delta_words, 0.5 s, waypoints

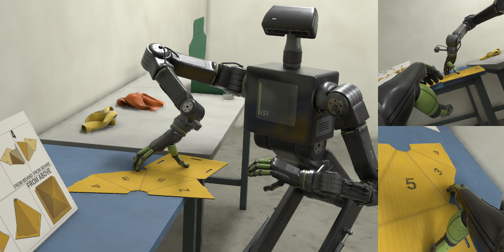R -69 663 1953, 0 100 -4, -95 -1 -30, 96, tips 16 -37 106, 21 129 107, 3 131 108, -13 131 104, -31 125 83. L 240 646 1860, -69 57 45, 63 78 -1, 62, tips 15 -8 124, 21 -85 126, 4 -85 125, -12 -86 122, -27 -88 109. Base. Camera 659, 1 25 97, 100 -3 0

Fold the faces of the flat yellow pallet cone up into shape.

R right 8 down 6 near 10 ccw 20t496503503i500499501m504495502r500499500l500500500 L right 0 tipaway 0 close 1t500500500i500500500m500500500r500499500l500499500 B500500500
